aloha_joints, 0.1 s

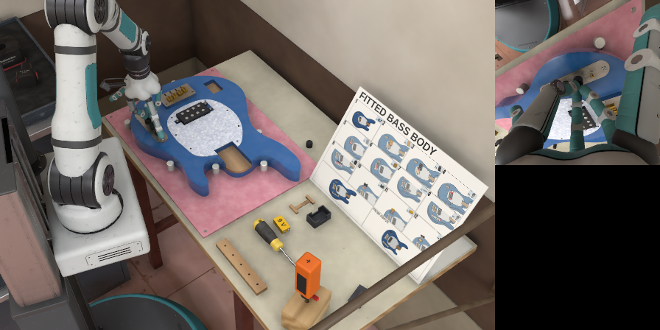R joints -63 23 119 0 38 37, 266 408 87, 0 0 -100, 90 44 0, 1, tips 0 -7 146, 111 -36 131, 7 7 148, -6 7 149, -109 -35 133. Torso joints 665. Base. Camera 119 -972 1354, 21 64 -74, 94 -33 -2
[-1.101, 0.405, 2.071, 0.004, 0.664, 0.642, 0.01, 0.000, -0.007, 0.146, 0.111, -0.036, 0.131, 0.007, 0.007, 0.148, -0.006, 0.007, 0.149, -0.109, -0.035, 0.133, 0.665, 0.000, 0.000, 0.000]

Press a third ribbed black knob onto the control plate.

[-1.101, 0.405, 2.071, 0.004, 0.664, 0.642, 0.00, 0.000, -0.005, 0.146, 0.112, -0.036, 0.130, 0.001, 0.001, 0.147, 0.000, 0.001, 0.147, -0.113, -0.036, 0.129, 0.665, 0.000, 0.000, 0.000]
